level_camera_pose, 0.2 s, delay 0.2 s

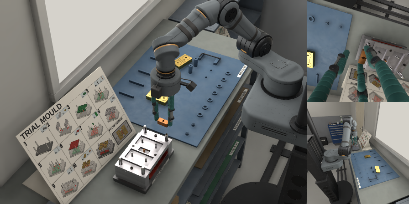R 37 1174 1217, 1 100 0, 49 -1 -87, 47. Base. Camera 1331, 0 67 74, 100 1 0
R509793554501600500549499413047 B500500500

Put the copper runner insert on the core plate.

R495796537500600500552500415038
